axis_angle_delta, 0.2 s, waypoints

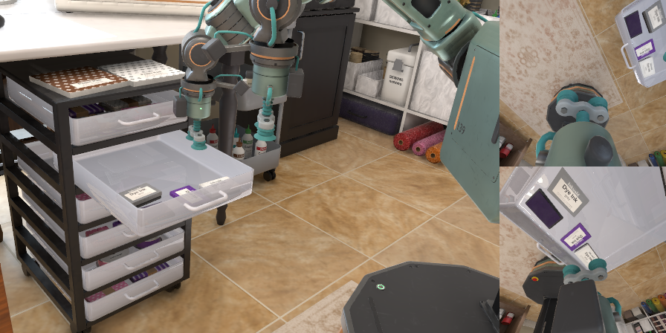R 623 -153 594, 0 0 -100, 35 -94 0, 40. L 495 83 723, 0 0 -100, 0 -100 0, 40. Camera 525 779 994, -2 -90 -43, -100 -2 8

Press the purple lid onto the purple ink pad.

right position: 0.9 1.8 -3.2; rotation: -0.12 -0.29 0.95 1.6
left position: 0.0 0.0 0.0
